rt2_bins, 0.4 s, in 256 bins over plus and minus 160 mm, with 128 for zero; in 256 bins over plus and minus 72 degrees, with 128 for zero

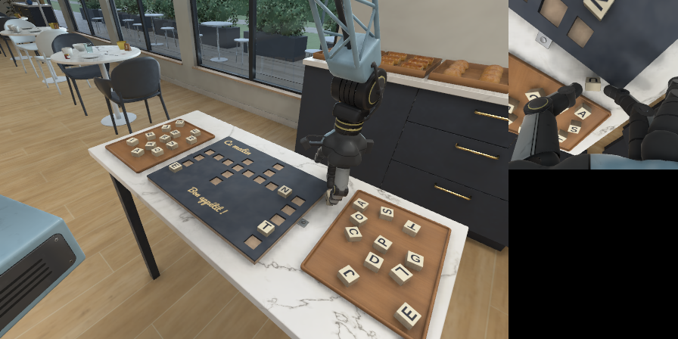R 624 -418 47, 0 -1 -100, 97 26 0, 38, tips 0 -32 176, 30 124 157, 0 29 178, -30 125 157. Camera 58 -404 485, 76 29 -58, 36 -93 1

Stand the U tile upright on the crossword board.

0 128 128 123 128 128 128 215 128 135 128 128 128 128 128 122 128 128 128 128
